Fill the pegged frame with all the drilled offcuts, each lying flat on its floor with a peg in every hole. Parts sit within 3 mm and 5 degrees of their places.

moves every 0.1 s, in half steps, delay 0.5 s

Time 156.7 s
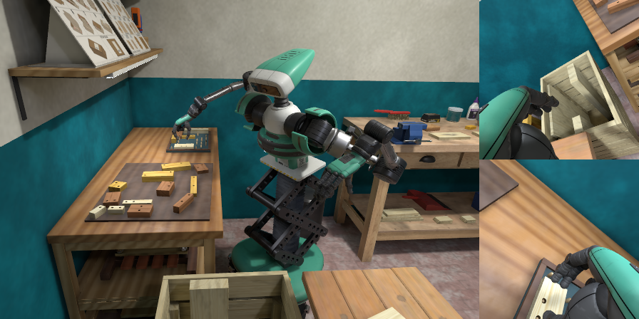C522 R423639667499600500400499491037t514521624i524573625m506573625r490540566l478539560e519565707 L576612460499600500596501529096t515512623i521394624m504394625r487393622l472396602e643614514

R519502411500422500500
R521502410500422500500
R523502411500422500500
R525502411498422499500
R525502411499424497500
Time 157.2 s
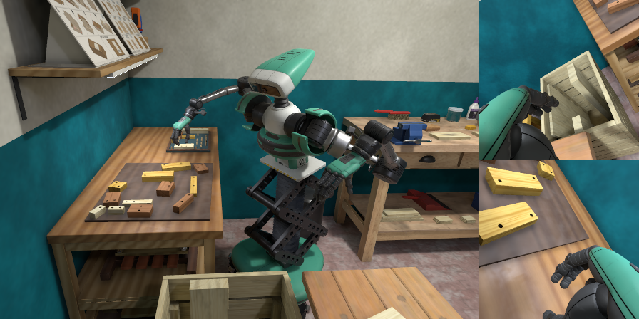C522 R425638647499600500422499437037t514521624i524573625m506573625r490540566l478539560e510573709 L576612460499600500596501529096t515512623i521394624m504394625r487393622l472396602e643614514

R527504412501424498500
R529504413500424500500
R531506411500424500500
R531504411498424499500
R531506411500424500500
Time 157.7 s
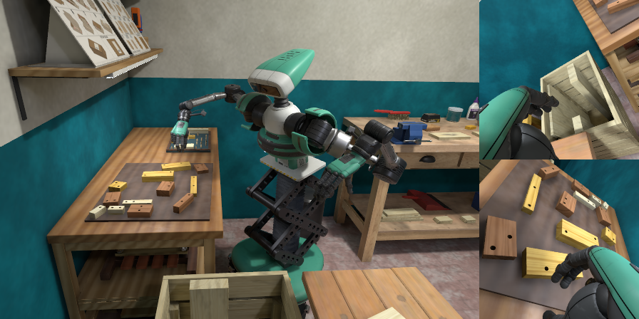C522 R431639623499600500486500401037t514521624i524573625m506573625r490540566l478539560e490584705 L576612460499600500596501529096t515512623i521394624m504394625r487393622l472396602e643614514

R531506411500424500500e420534392
R532506409500424500500
R534504410500424500500
R534506410500424500500
R534506410500424500500
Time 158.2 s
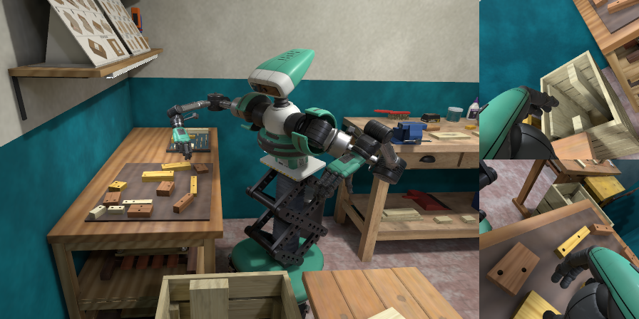C522 R438640600500600500550500413037t514521624i524573625m506573625r490540566l478539560e466594690 L576612460499600500596501529096t515512623i521394624m504394625r487393622l472396602e643614514

R533510412501424498500e475508357
R529514423500434500500
R520518446500454500500
R512516470498474499500
R506508489
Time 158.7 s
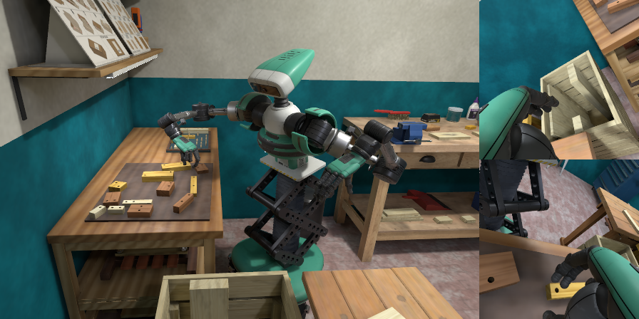C522 R446642578499600500593501462037t514521624i524573625m506573625r490540566l478539560e450602660 L575612460500600500596500529096t515512623i521394624m504394625r487393622l472396602e643614514

hold
R500500500499500502500
hold
hold
R502508501
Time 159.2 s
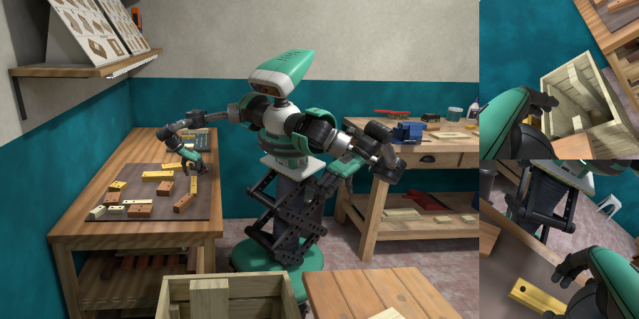C522 R451645561500600500600499510037t514521624i524573625m506573625r490540566l478539560e447604634 L576612460499600500596500529096t515512623i521394624m504394625r487393622l472396602e643614514

R501518503
R501532503
R500538500t501502500i500498500m500498500
R502538501t501504500i500495500m500496500
R500528500m500496500
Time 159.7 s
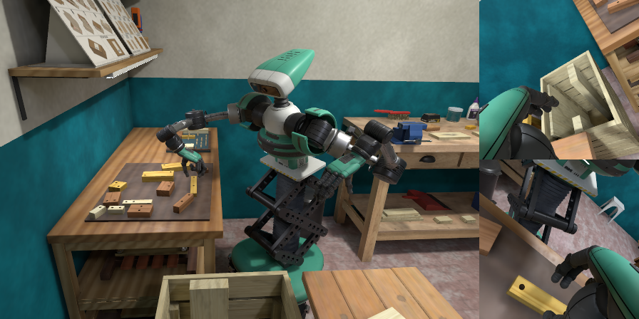C522 R452646561500600500599500511037t514521624i524573625m506573625r490540566l478539560e447604634 L576612460499600500596501529096t515512623i521394624m504394625r487393622l472396602e643614514

R500514500t500504500i500495500m500496500
R500504500i500495500m500496500
Rt500503500i500495500m500496500
Rt500498500i499500500m500496500
Ri500501500m500496500
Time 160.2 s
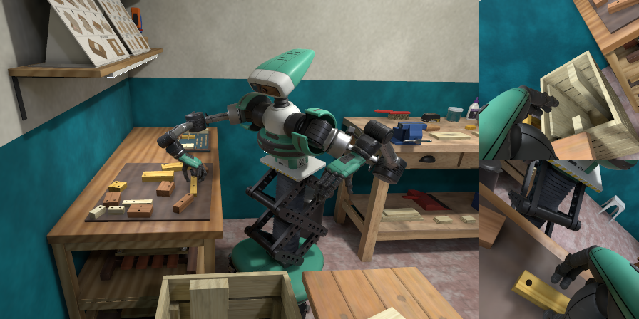C522 R452653561500600500599500511033t515523624i524570625m506571625r490540566l478539560e447608634 L576612460499600500596501529096t515512623i521394624m504394625r487393622l472396602e643614514

Rt500503500i500497500m500499500
Rt501512498i500494499m500498499r500500498l501501498
Rt501518496i499491498m500495498r500500497
Rt501518495i498491497m500493497l501500497
R500492500t501518495i498489497m499491497r500500497l501500497
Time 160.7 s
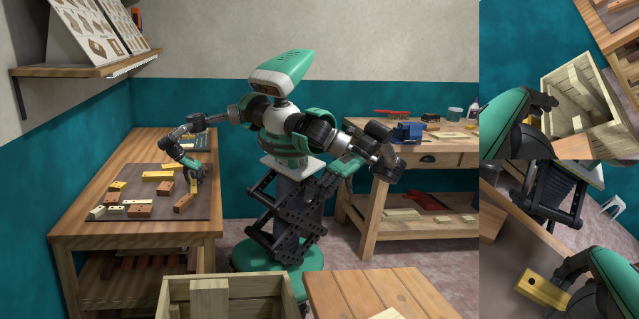C522 R452655561500600500599500511025t515525624i524565626m506565625r490540566l478539560e447608634 L576612460499600500596501529096t515512623i521394624m504394625r487393622l472396602e643614514

R500476500r500500497
R499450508500502500500t502517495r500500497l500500498e495476509
R499422523500506500500t502518495r500500497l500500498e493466523
R495424553500514500500e495468561
R492452594501526498500r500501497l500501498e504482611
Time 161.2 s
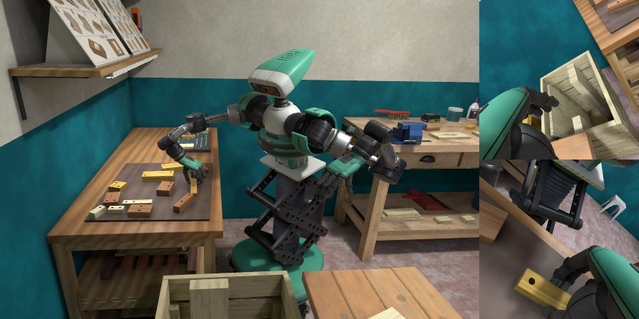C522 R452655561500600500599500511022t515527624i524564626m507564625r490540564l479539558e447608634 L576612460499600500596501529096t515512623i521394624m504394625r487393622l472396602e643614514

R490482627501534498500e518490645
R488492639501538498500e535486657
R488492639500538500500r499501499l500501499
R491492638503538499500
R491492638503538499500
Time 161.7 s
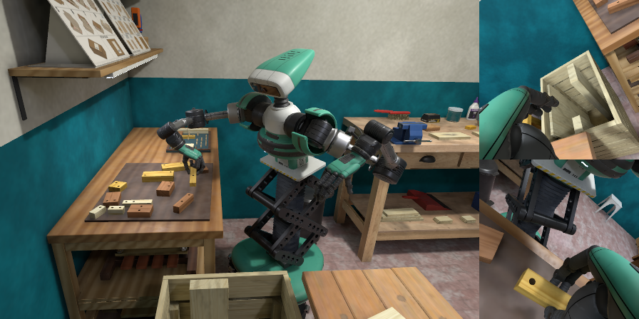C522 R451642566499600500600501507022t515527624i524563626m506564625r491540559l479540554e446603639 L576612460499600500596501529096t515512623i521394624m504394625r487393622l472396602e643614514

R491494638503538499500r500501499l500501499
R489496637500538500500
R489496635500538500500
R489496637501538498500
R489498637503538499500e601464556
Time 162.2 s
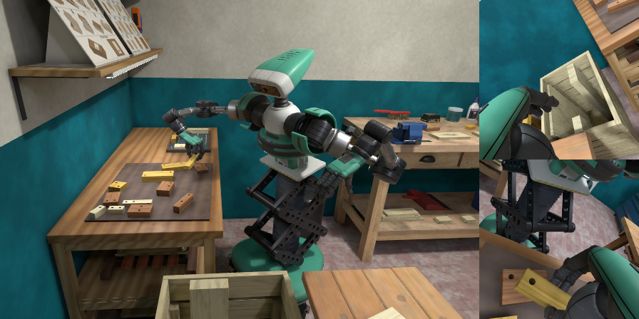C522 R449639599500600500597500476022t515527624i524563626m506564625r490542557l478541552e456598676 L575612460499600500596501529096t515512623i521394624m504394625r487393622l472396602e643614514

R489500637503538499500
R489500635502538501500
R489502635502536501500
R489502635502536501500
R489504635501538498500
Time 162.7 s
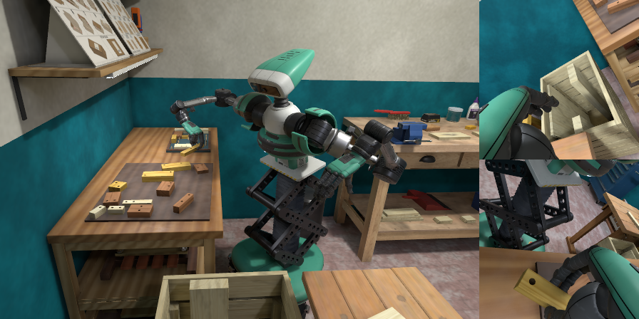C522 R447638633500600499584500445022t515527624i524563626m506564625r490542556l478542551e481587701 L576612460499600500596501529096t515512623i521394624m504394625r487393622l472396602e643614514

R489506635500538500500
R489508635502538501500
R489508635502536501500
R487508635503536499500
R487508635502538501500
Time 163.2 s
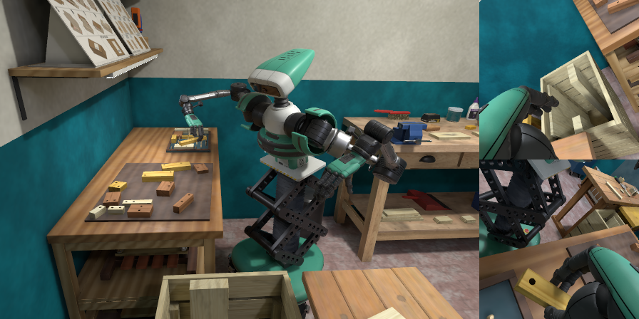C522 R445638667500600500562500422022t515527624i524563626m506564625r490542556l478542551e503580709 L576612460499600500596501529096t515512623i521394624m504394625r487393622l472396602e643614514

R489510631502536501500
R489516623502534501500
R490522596503526499500
R491528560503516499500
R493524527502508501500
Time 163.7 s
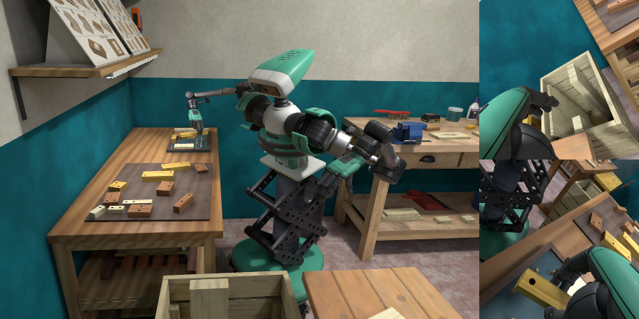C522 R442640701500600499533499406022t515527624i524563626m506564625r490542556l478542551e509579710 L576612460499600500596501529096t515512623i521394624m504394625r487393622l472396602e643614514

R498514508
R500502500502500501500
hold
hold
R502506501501502503500
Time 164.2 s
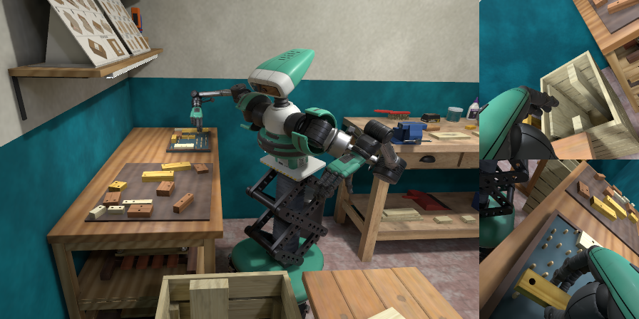C522 R441645728501600499508499400022t515527624i524563626m506564625r490542556l478542551e502583709 L576612460499600500596501529096t515512623i521394624m504394625r487393622l472396602e643614514

R506510500501506504500
R506510500
R503508499
R498506499
R498506499
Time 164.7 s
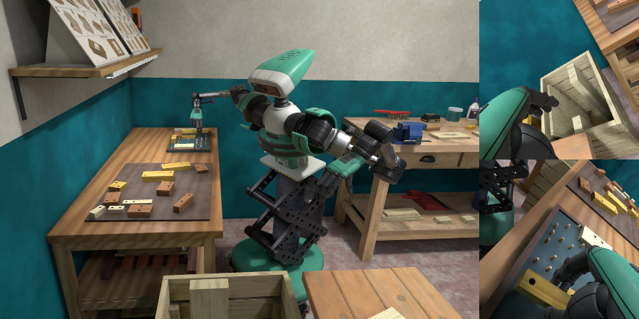C522 R440646729500600500507500400022t515527624i524563626m506564625r490542556l478542551e502584709 L576612460499600500596501529096t515512623i521394624m504394625r487393622l472396602e643614514

R498504499
R498504499
hold
R501504498
R501506498499498502500
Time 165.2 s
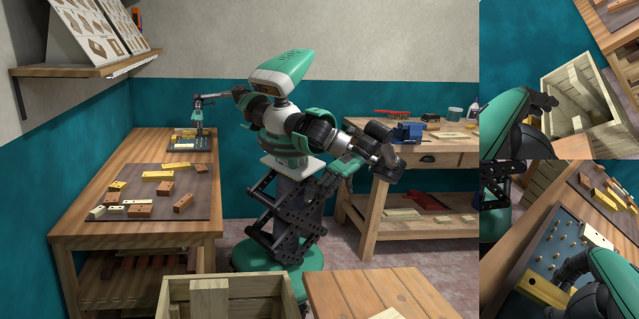C522 R441649729498600500504500400022t515527624i524563626m506564625r490542556l478542551e504584710 L576612460499600500596501529096t515512623i521394624m504394625r487393622l472396602e643614514

R500510500
R498514499500498500500
R498518499t502513497i499492498m500494498
R500514500t501505499i500497499m500498499
R500506500t500499500i500501500m500501500
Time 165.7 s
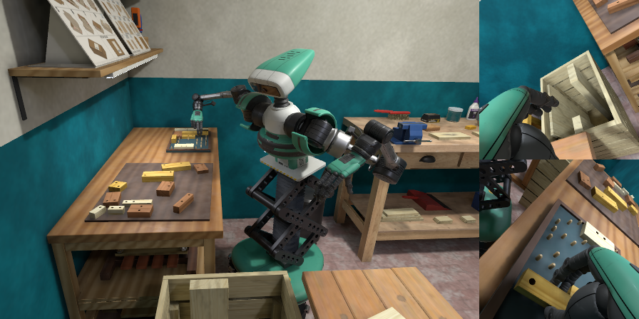C522 R441650729498600500504500400022t515527624i524563626m506564625r490542556l478542551e503585710 L576612460499600500596501529096t515512623i521394624m504394625r487393622l472396602e643614514

Ri500501500m500501500
R500500500t500499500i500502500m500502500
Rt500498500i500502500m500502500
Rt500495500i500506500m500506500r500499501l500499501
Rt500496500i500506500r500497503l500500503
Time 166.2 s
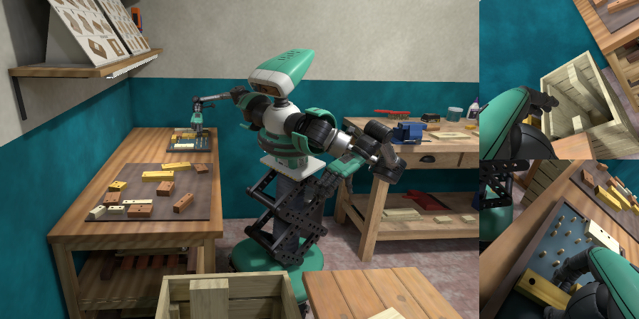C522 R441653729498600500506500400022t515526624i524563626m506564625r490542556l478542551e502586710 L575612460499600500596501529096t515512623i521394624m504394625r487393622l472396602e643614514

Rt500499500r500499506l500499504
Rt500501500r500499505l501498506
hold
Rr500500502l500500502
R500492500r500500502l500500502
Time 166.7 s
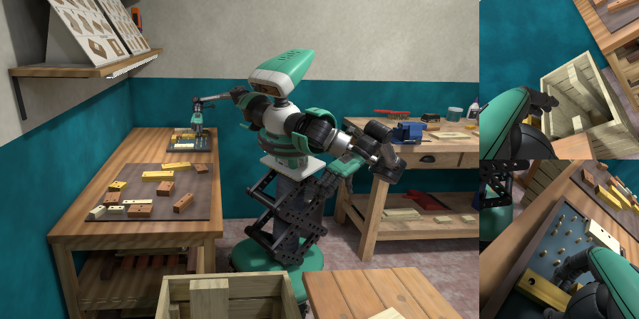C522 R441654729498600500506500400030t515523624i524568626m506568626r490542556l478542551e502586710 L576612460499600500596501529096t515512623i521394624m504394625r487393622l472396602e643614514

R502480501r500500502
R502462501r500500502
R500440500r500500502l501499501
R500436500499500497500
R500448500
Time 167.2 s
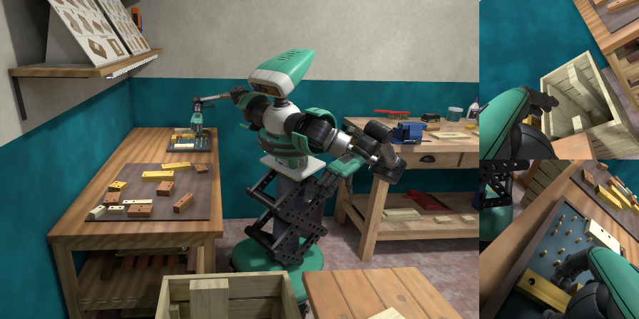C522 R441654729498600500506500400035t515522624i524572626m506572626r490540563l478540558e502586710 L576612460499600500596501529096t515512623i521394624m504394625r487393622l472396602e643614514

R500470500
hold
hold
hold
B502503503
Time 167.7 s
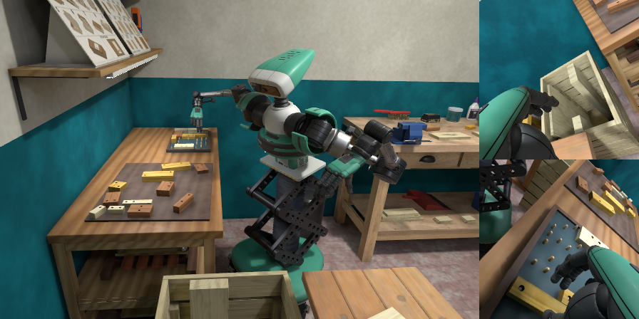C522 R441643729498600500506500400035t515522624i524572626m506572626r490540566l479539560e504583710 L576612460499600500596501529096t515512623i521394624m504394625r487393622l472396602e643614514

B508511511
R501498498 B516524523
B525537535
B531546544
B534552549
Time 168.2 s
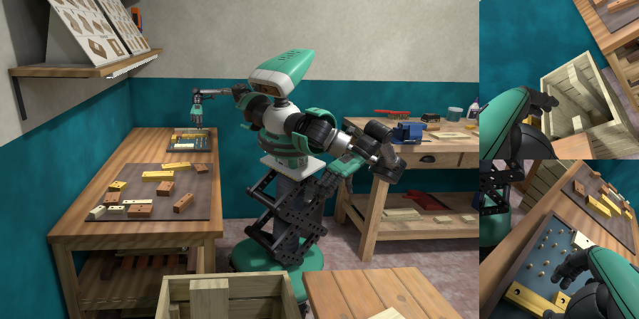C522 R441639729499600500506500400035t515522624i524572626m506572626r490540566l479539560e504582710 L576612460499600500596501530096t515512623i521394624m504394625r487393622l472396602e643614514

B534553551
B533551549
B529544543
B523535533
B515522522
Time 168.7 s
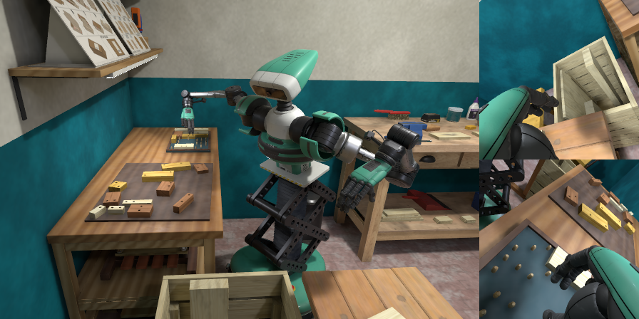C522 R429639696499600499516500401035t515522624i524572626m506572626r490540566l479539560e495582688 L591612443500600500592500539096t515512623i521394624m504394625r487393622l472396602e651614506

hold
hold
hold
hold
hold
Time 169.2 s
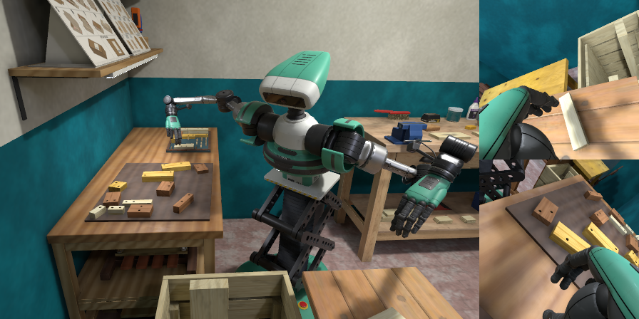C522 R419639648499600500530500405035t515522624i524572626m506572626r490540566l479539560e485582648 L616613421499600500585500552096t515512623i521394624m504394625r487393622l472396602e667614492

hold
hold
hold
hold
hold
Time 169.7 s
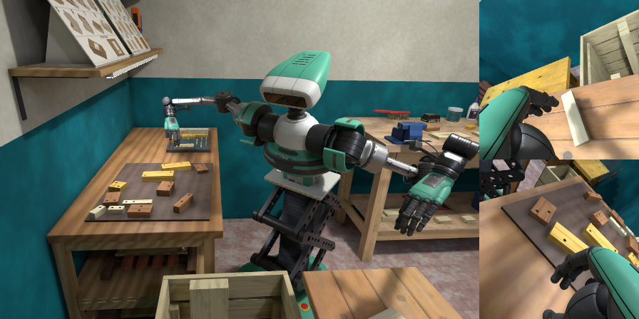C522 R418640647499600499531500405035t515522624i524572626m506572626r490540566l479539560e484582645 L617612422500600500585501553096t515512623i521394624m504394625r487393622l472396602e668614491

R501498496
R505498485500498500500t500499500i500501500m500501500
R509498467500494500500
R515498435500488500500
R522496406500482500500i500500499
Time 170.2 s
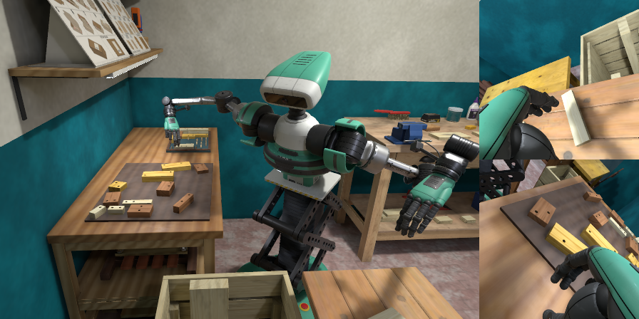C522 R418639647499600499531500405035t515522624i524572626m506572626r490540566l479539560e484582644 L617612421499600500585501553096t515512623i521394624m504394625r487393622l472396602e669614491

R527494385500478500500
R530494375500476500500
R532494371500474500500
R532496370498476499500
R532498370498476499500
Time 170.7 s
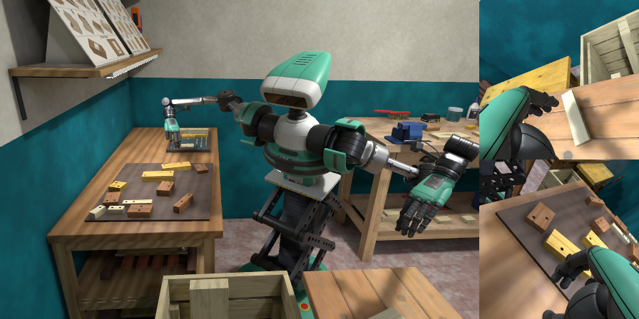C522 R420639638499600500536500407036t515521624i524573626m506572626r490540566l479539560e487581645 L617612421500600500585501553096t515512623i521394624m504394625r487393622l472396602e669614491

R530498369498476499500
R530500369498474499500
R530500369498476499500
R532502371498476499500
R532502371500476500500
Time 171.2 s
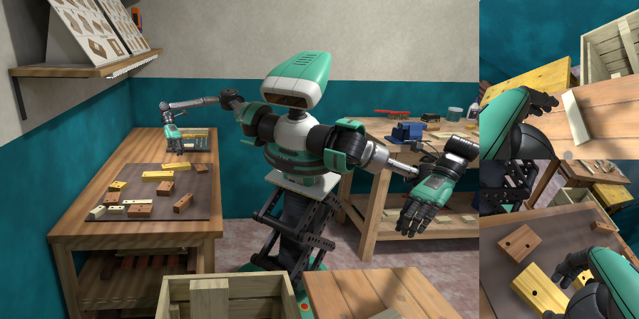C522 R427638606499600500555501416036t515521624i524572625m506573626r490540566l479539560e489579646 L617612421500600500585500553096t515512623i521394624m504394625r487393622l472396602e669614491

R532504371500476500500
R532506371498476499500
R532508371498476499500
R530510371498476499500
R529512373498476499500
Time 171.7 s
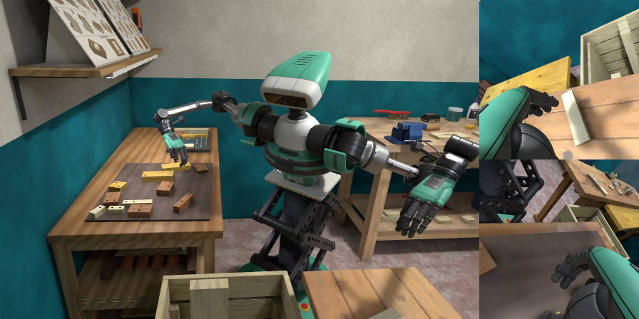C522 R435638574499600500571501430036t515521624i524572625m506573626r490540566l479539560e479582641 L617612421500600500585500553096t515512623i521394624m504394625r487393622l472396602e669614491

R530514375498476499500
R528516381500478500500
R527516391500480500500
R519518422498484499500
R511520455497490501500
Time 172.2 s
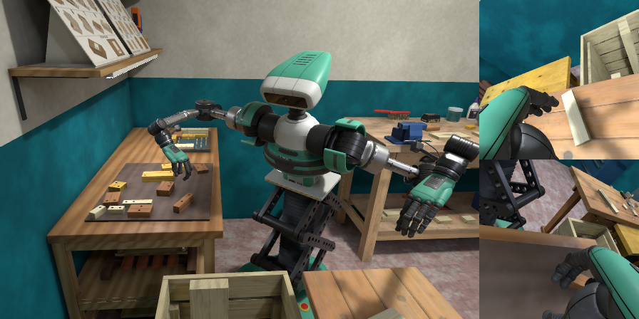C522 R442640541500600500585500447036t515521624i524572625m506573626r490540566l479539560e460590626 L617612421500600500585501553096t515512623i521394624m504394625r487393622l472396602e669614491

R504514482
hold
hold
hold
hold
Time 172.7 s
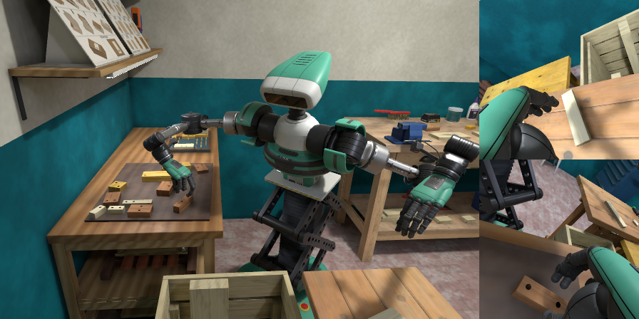C522 R448644516501600501592500462036t515521624i524573625m506573626r490540566l479539560e447600601 L617612421500600500585500553096t515512623i521394624m504394625r487393622l472396602e669614491

R501514503
R503528503t500503500i500498500m500496499e501498504
R503536503t500505500i500496500m500494499
R502532501t500505500m500495500
R500522500t500504500i500496500m500496500
R500508500t500504500i500496500m500496500
Rt500504500i500496500m500498500
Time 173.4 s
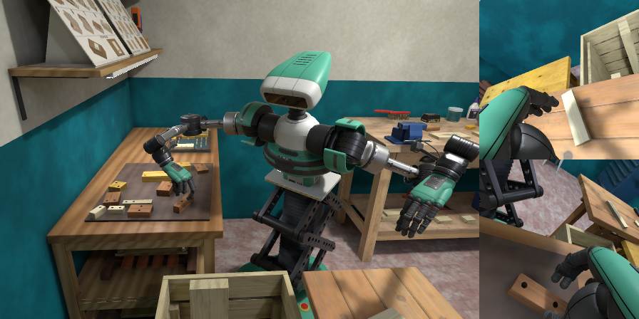C522 R448646514500600500593500463036t515521624i524573625m506573626r490540566l479539560e446601599 L617612421499600500585501553096t515512623i521394624m504394625r487393622l472396602e669614491

Rt500499500i500496500m500501500
Rt500505499i499499500m500498499l500500499
Rt501512497i499497499m500494498r500501498l500500498
Rt502519495i499494498m500491497r500500497l500500497
Rt502518495i499492498r500500497l501500497
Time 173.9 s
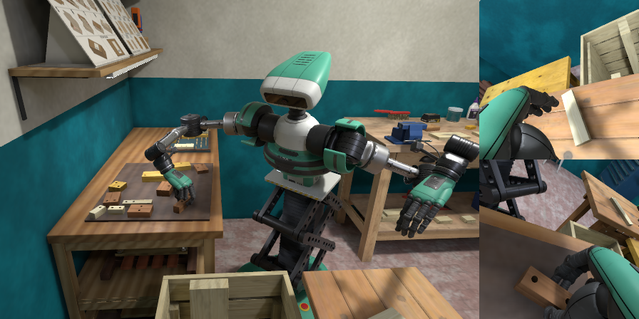C522 R448653515500600500593500463025t515527625i524567625m506566625r490540566l479539560e447602599 L617612421499600500585501553096t515512623i521394624m504394625r487393622l472396602e669614491

Rt502518495i499491498m500491497r500500497
R500490500r500500497l501501497
R500474500r500500497
R495448509500506500500r500500497l500500498
R487424525500514500500r500501497l500500498
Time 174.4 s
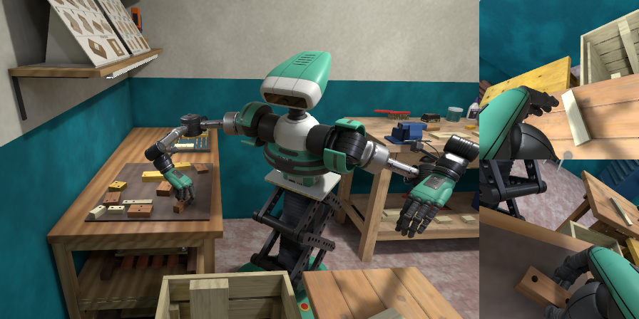C522 R448653515500600500593500463022t515528624i524566625m506565625r490540564l479539558e447602599 L617612421499600500585501553096t515512623i521394624m504394625r487393622l472396602e669614491

R473428556500530500500
R455456593500548500500
R442484620501562498500r499501498l500501499
R439494629501566498500
R439494627503566499500
